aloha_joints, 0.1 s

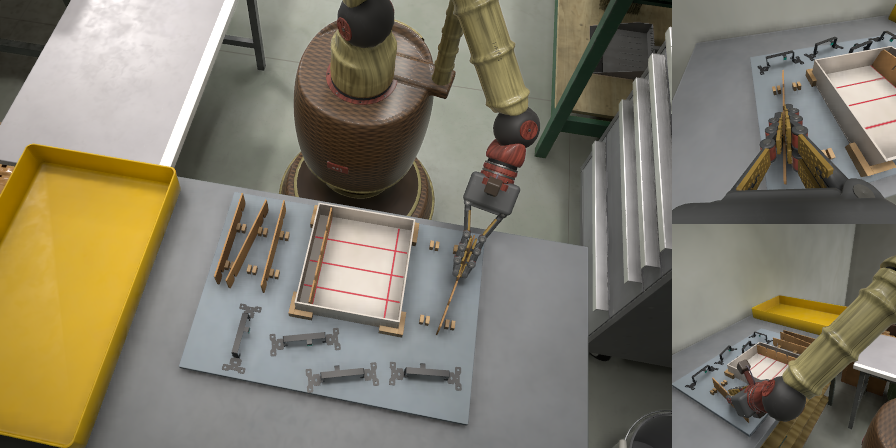R joints -56 -12 53 93 -81 44 -59, 511 374 885, 81 -3 -58, -4 -100 0, 2. Torso joints 23. Base. Camera 1030 310 1935, -44 -16 -88, -36 93 0
[-0.980, -0.201, 0.929, 1.631, -1.420, 0.774, -1.021, 0.02, 0.023, 0.000, 0.000, 0.000]

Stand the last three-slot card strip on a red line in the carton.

[-0.979, -0.218, 0.917, 1.631, -1.392, 0.778, -1.062, 0.00, 0.020, 0.000, 0.000, 0.000]
